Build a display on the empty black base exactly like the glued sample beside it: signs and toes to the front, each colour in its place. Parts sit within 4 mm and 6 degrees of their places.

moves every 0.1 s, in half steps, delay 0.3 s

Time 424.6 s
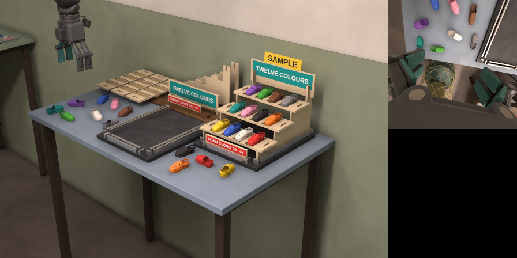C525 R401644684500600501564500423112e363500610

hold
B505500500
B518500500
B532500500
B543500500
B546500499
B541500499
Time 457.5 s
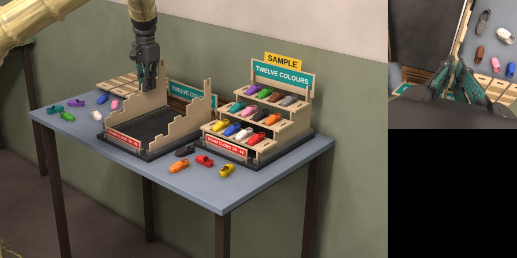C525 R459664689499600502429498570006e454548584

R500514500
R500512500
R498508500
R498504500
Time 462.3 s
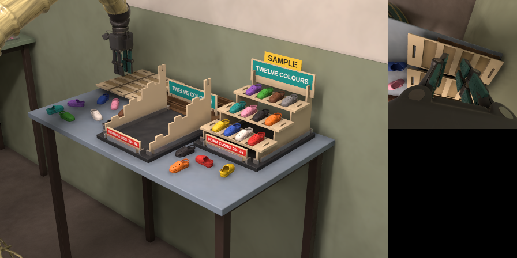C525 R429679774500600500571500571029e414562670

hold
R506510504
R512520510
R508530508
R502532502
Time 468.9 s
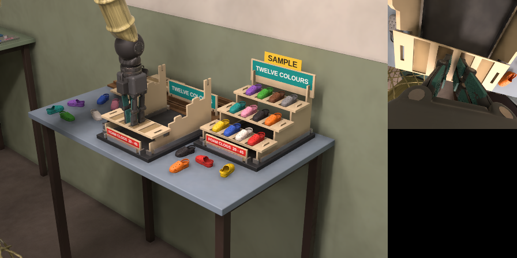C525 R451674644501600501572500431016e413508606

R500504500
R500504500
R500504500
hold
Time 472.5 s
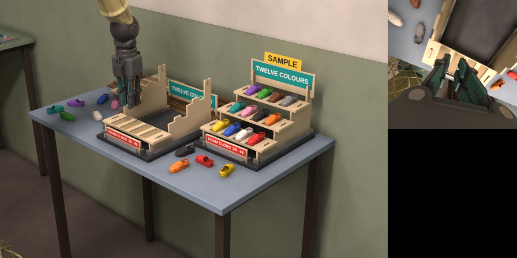C525 R447664654501600501582500443020e406503606

R476504599500460502500e524530539
R482508601502460500500e526534541
R486510602502462500500
R488512602502462500500
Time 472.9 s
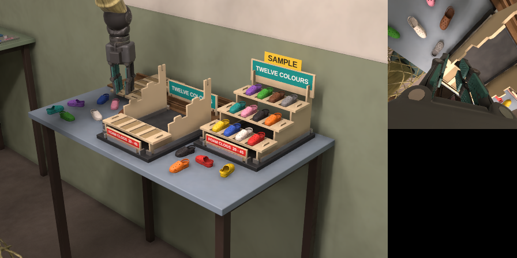C525 R440660677501600500596499473029e406506614

R492514602502460500500
R498516602502460500503
R504518600502460500500
R506518600500460500500
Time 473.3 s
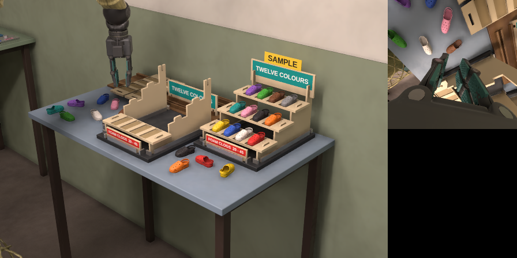C525 R436662699501600500600499502029e410514624

R508518600500460500500
R512518601502462500500
R518520599502462500500
R522522597502460500500
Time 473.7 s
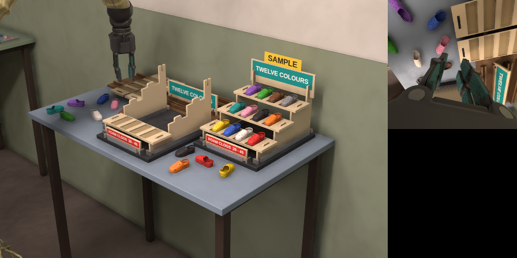C525 R437665718501600500596499528032e416525636

R524526597502462500500
R526532593502468498500
R523538573502480498500
R516540549
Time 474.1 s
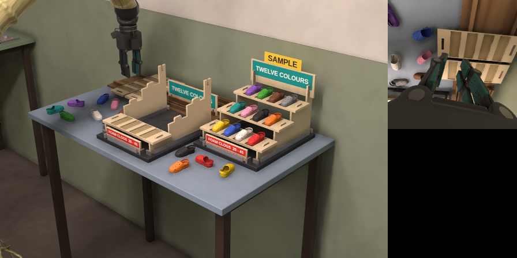C525 R441669742500600500581500558032e422541647

R509530524502498500500
R504518506
R502506498502500498500
hold
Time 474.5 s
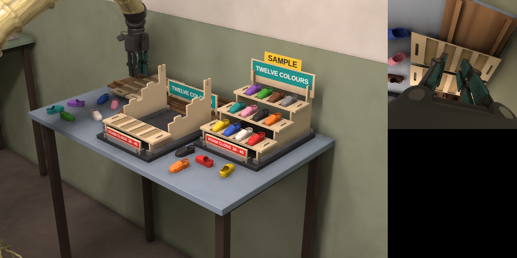C525 R445677758500600500571500570032e424557658

hold
hold
hold
R500510500
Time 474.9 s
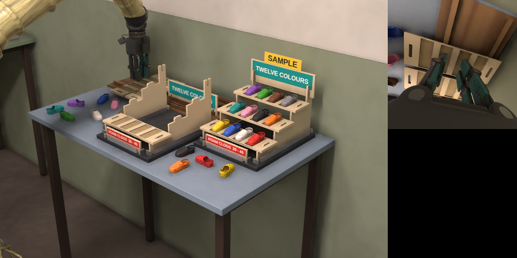C525 R446679759501600501571499571032e424558659

R500522500
R500530500
R500528500e508520504
R500518500
R500508500
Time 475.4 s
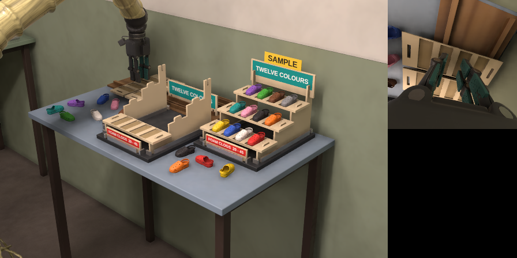C525 R446682759501600501571499571032e424560660

hold
R498500500500500500477
hold
hold
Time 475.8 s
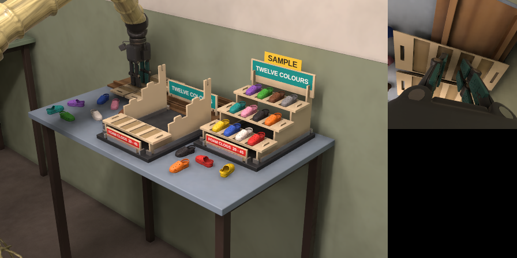C525 R446686759501600501571499571032e425562660

hold
R500500500
hold
hold
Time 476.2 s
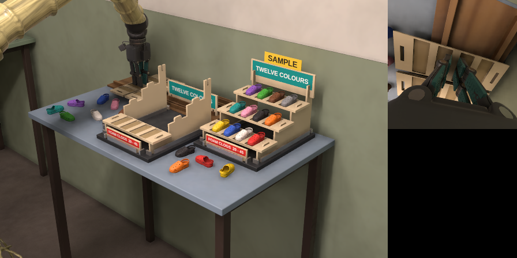C525 R446686759501600501571499571016e425563660

R500488500
R500472498500498500500
R496446490500494500500
R495428480500488500500
R491422462500476500500
R486430445498466500500
R487440431498464500500
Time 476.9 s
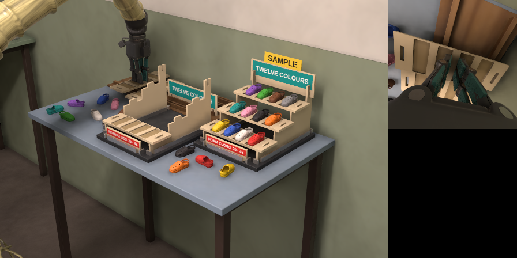C525 R446680758501600501569499572016e425559658

R487448423498464502500
R487456417498462502500e529456415
R489462414498462502500
R495468412500462502500
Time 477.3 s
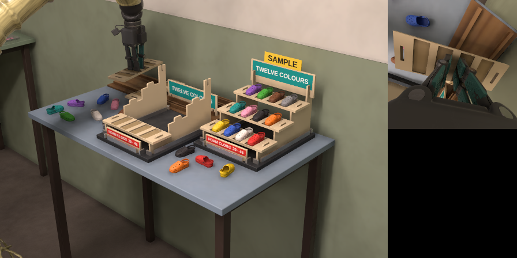C525 R444667749501600501555498584016e427545646

R498472410500462502500
R502476408498462500500
R506480408498462500500
R510482408498462500500
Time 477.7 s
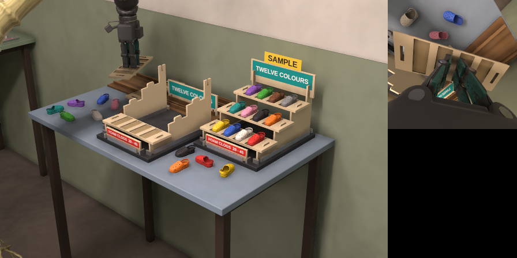C525 R441657729501600501526499596016e432536627

R514484406498464502500
R520486407498464502500e530504401
R524488409498462500500e528510399
R528490411498462500500
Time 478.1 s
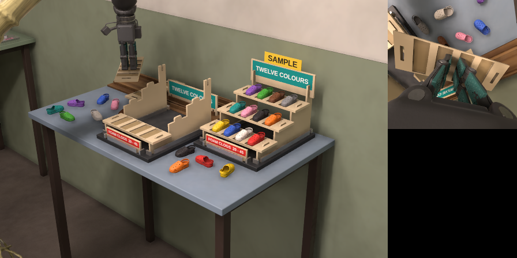C525 R442652710501600502498499600016e437531608

R531492413498462500500
R535496413498462500500
R539500413498462500500
R543504416498464500500e520532405
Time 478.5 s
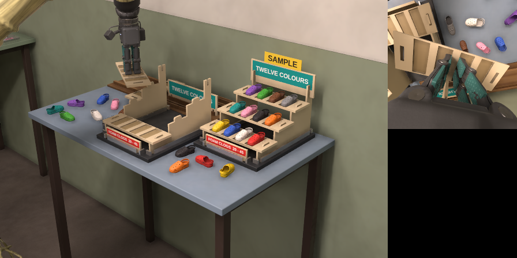C525 R447650690501600501471499596016e443532586

R545514420498464500500
R547532426498468500500
R543546434498472500500
R528554459500484500500
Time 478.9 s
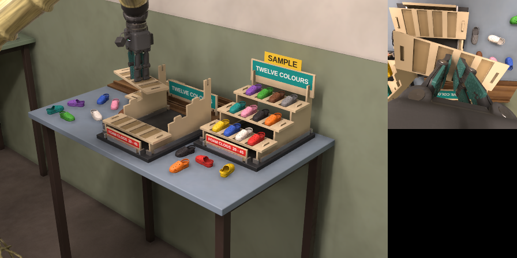C525 R455650671501600501445499584016e447537565

R511554484e516528497
R502538496
R498516500
R498502500
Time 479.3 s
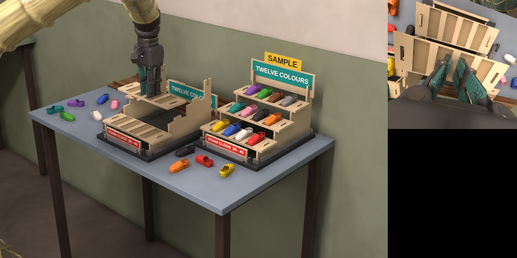C525 R464658658500600501430499571016e450545552

hold
hold
hold
hold
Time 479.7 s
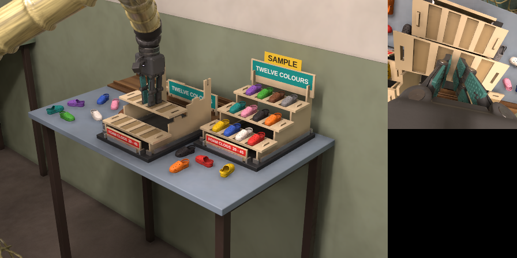C525 R464664657500600501430500571016e452547553

hold
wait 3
R500502502500498500500
R504504504
R504506504500498500500
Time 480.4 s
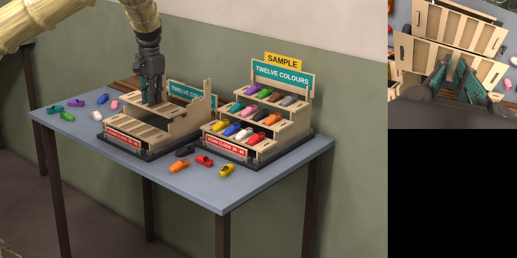C525 R464664657500600501430500571016e452547553

R504506504
R502506504
R502504502500498500500
R500504502
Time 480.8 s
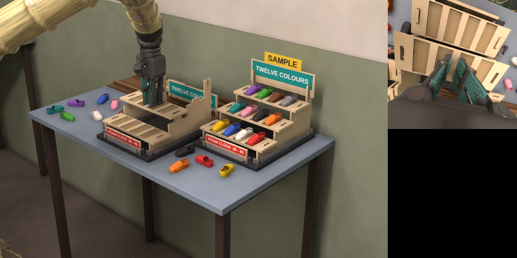C525 R465665658500600501429500570016e452548554

R500504500
R500504500
R498504500
R498504502
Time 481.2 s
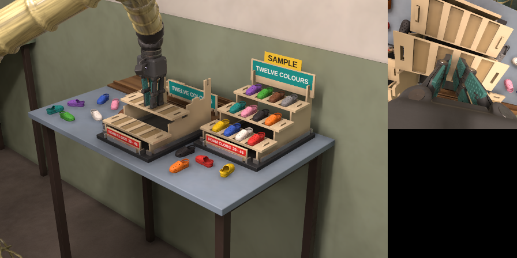C525 R466666659500600501428500570016e453549555

hold
R500502500
R500500500
hold
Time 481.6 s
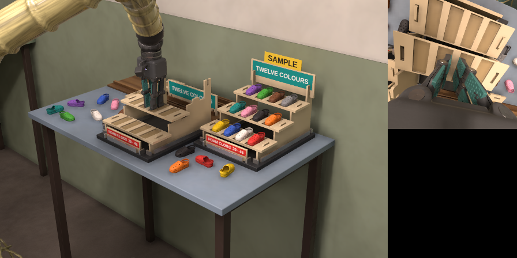C525 R466667659500600501428500570016e453549555

hold
R498506502
R500512502
R500510500
R500506500
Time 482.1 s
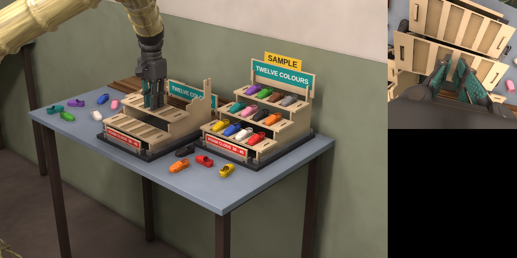C525 R466668659500600501428499570016e453549555

hold
hold
hold
hold
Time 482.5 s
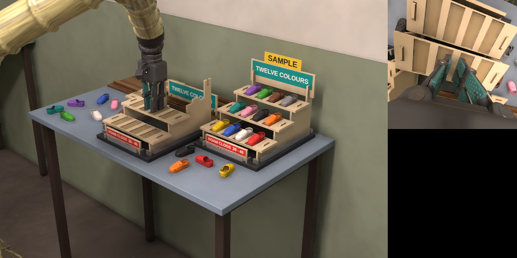C525 R466670659500600501428499570016e454550556

R500500500500500498510
R498500500500500498504
hold
hold
hold
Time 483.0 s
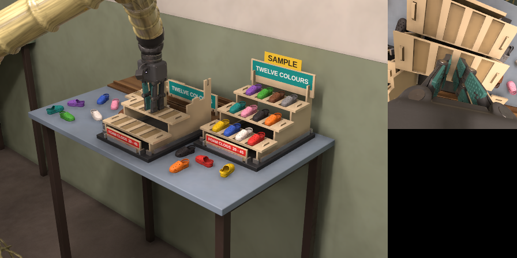C525 R466670659501600501428500570021e454550556

R500500502
hold
hold
hold
R500486500
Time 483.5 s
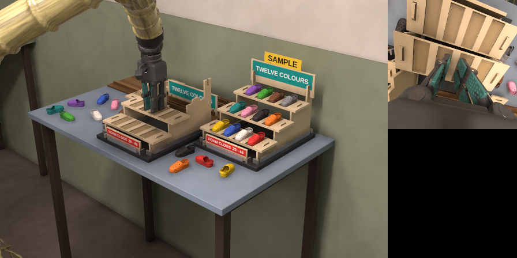C525 R466670659501600501428500570020e454549556

R500470502500502500500e494494490
R498446506500508500500e488484488
R497428514500516500500e482472493
R497420528500526500500e478460511
R496424544498534502503e479458531
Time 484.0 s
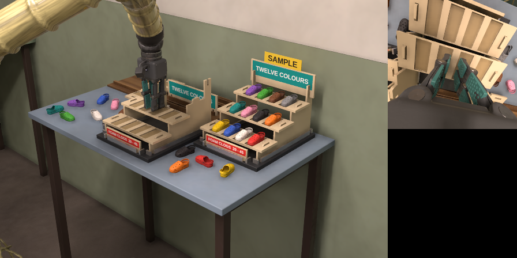C525 R466667659501600501429500570020e453549555

R496434560498538500500e482460551
R495448572500538500504e483464565
R495460580500536500500e485468577
R495470584500536500500
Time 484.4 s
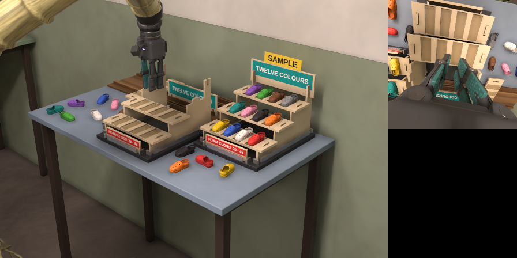C525 R465653663501600501439500580020e449541557

R495480588500538500500
R494488590502538500504
R494494590502536500500
R495498588500536500500
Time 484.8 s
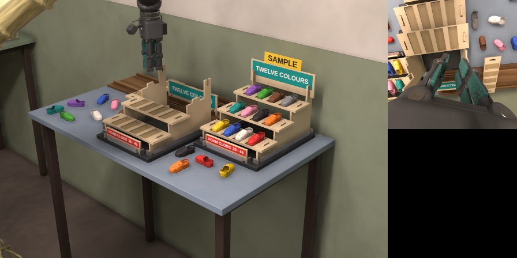C525 R465641681501600500467500594026e445534573

R495502588500536500500
R492506590502538498500e485508587
R495512588502538498500e485512585
R495520586502536500500
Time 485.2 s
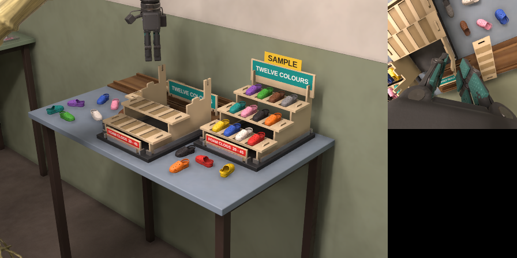C525 R464640700500600500495500600030e442532593

R495530584500536500500
R495538580500536498500
R497548574502538498500
R495558566502538498500
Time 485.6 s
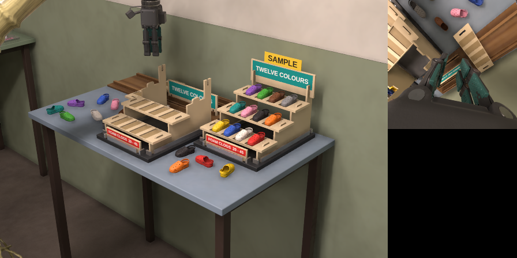C525 R463642719500600500522500597030e438534613

R498570554502536498500
R498578544502536500500
R499584530502534500500
R499588518500528498500e500546542
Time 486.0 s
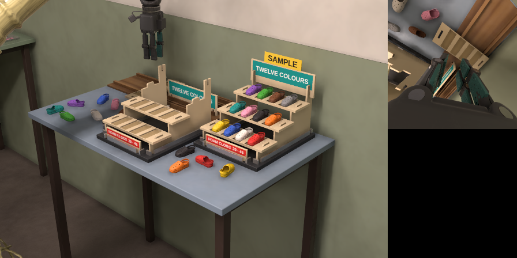C525 R462650734500600500545500589030e434541632

R500580508500518498500
R500564502
R502536500
R500514500
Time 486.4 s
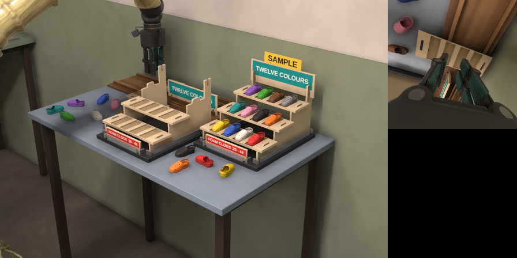C525 R461670743500600500568500573030e432551644

hold
R498502498
hold
R500500500
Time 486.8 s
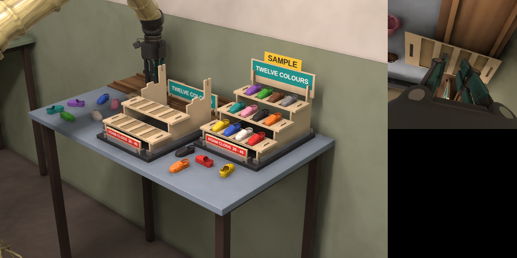C525 R462679743500600500571500571030e433556647

hold
hold
R502510502
R504522504
R502530504
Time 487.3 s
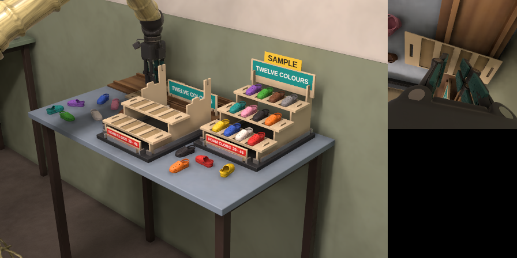C525 R461679743501600500571499571030e433556647

R500528502
R498518500
hold
R500502500
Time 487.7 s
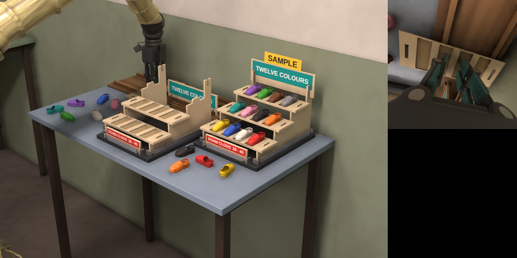C525 R462683744500600500571500571030e434558648

R500500500500500500479
hold
hold
hold
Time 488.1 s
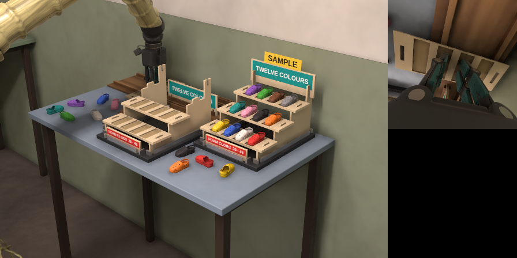C525 R462686744501600500571499571030e434560649

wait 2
R500488498
R500472498500498500500
R500446500500494500500
R498426500500488500500
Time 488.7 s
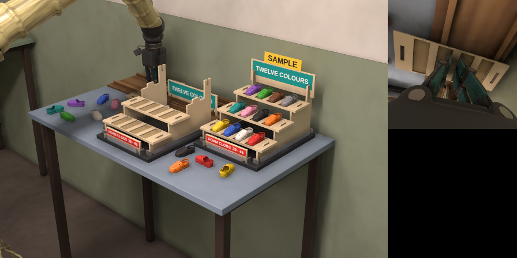C525 R462686744501600500571499571016e434560649

R500410498500476500500
R500408494500468500500
R504408490500464500500
R503410486500462502500e510470454
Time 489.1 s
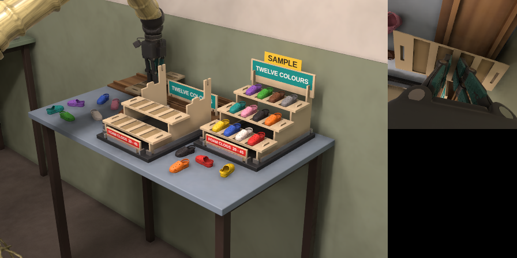C525 R462678744501600500568499573016e433554646

R505412480500462502500e512472450
R507414472500462500500e510468448
R510422460498464500500e512468442
R512432446498464500500
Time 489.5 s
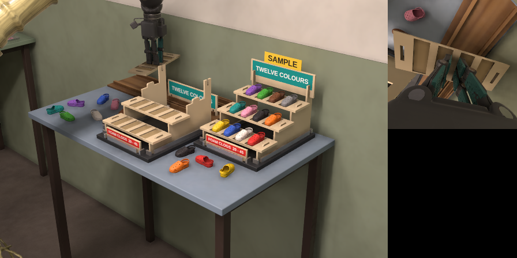C525 R462659742501600501549499587016e434546637

R515454433500462502500
R519472421500462500500
R519484413498464500500
R519486413498464500500
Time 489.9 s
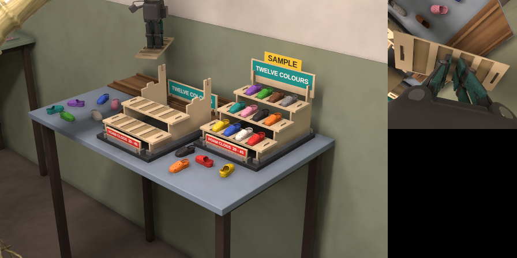C525 R464639733501600501519499598016e436538624

R519486415498464502500
R519486413498462502500e526504407
R520490411500462500500
R520494411500464500500
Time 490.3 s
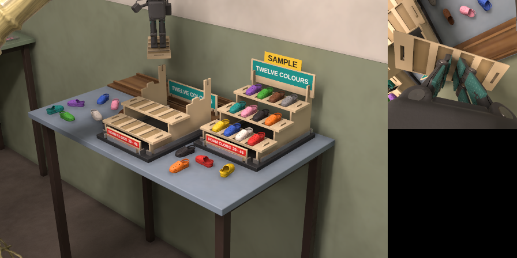C525 R468635715501600501491499600016e441535605

R519500413498464500500
R519508415498464500500
R519522417498462500500
R517538421498464500500e521538425
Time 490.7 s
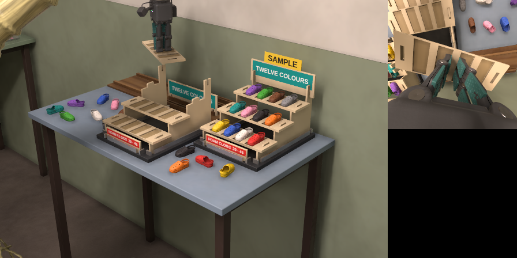C525 R473633696501600501464499593016e446536585

R515560437500468502500e524544443
R510576454500472502500e523542465
R505574476498484500500e518532489
R500558492
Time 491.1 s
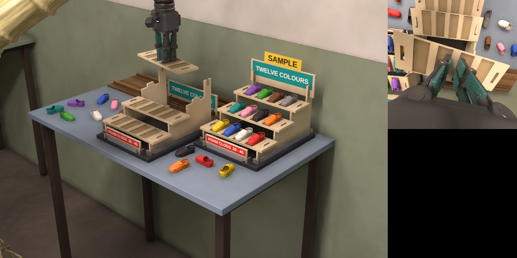C525 R476636680501600501442500582016e450541567

R498534500
R498514502
R498504500
hold
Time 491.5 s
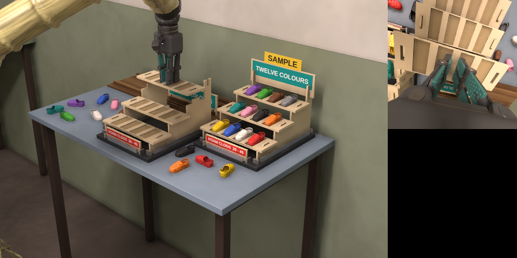C525 R478653671500600500430500571016e454548563

hold
hold
hold
hold
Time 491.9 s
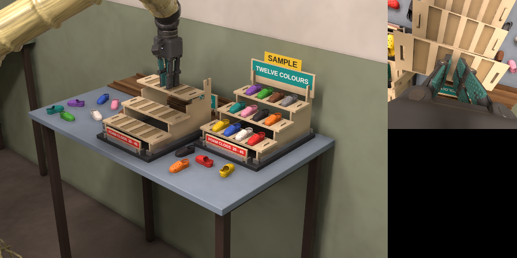C525 R478655671500600500430500571016e454549564

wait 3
R502502502500498500500
R504504504
R506506506500498500500
R504506506
R504506504500498500500
R502504504
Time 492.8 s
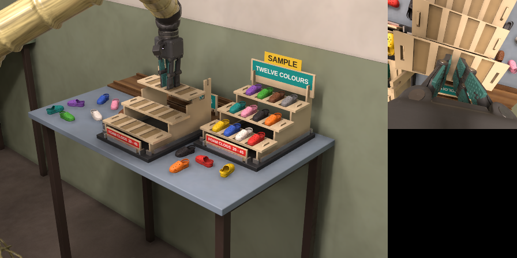C525 R479656672500600500429500571016e454549565

R500504502
R500504502
R500504500
R498504500
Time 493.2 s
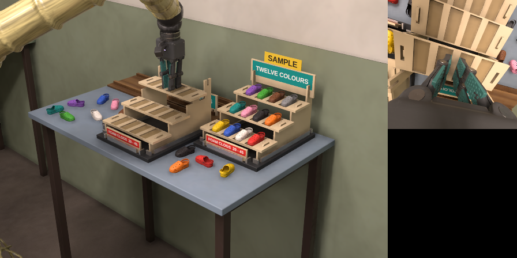C525 R480657673500600500428500570016e455550566

R498504500
hold
hold
hold
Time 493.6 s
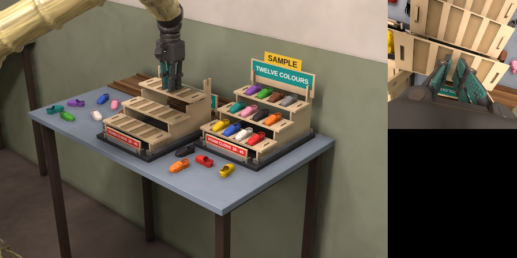C525 R480658673500600500429500570016e455550566

R500506502
R500512502
R500512500
R498506500
R498502500
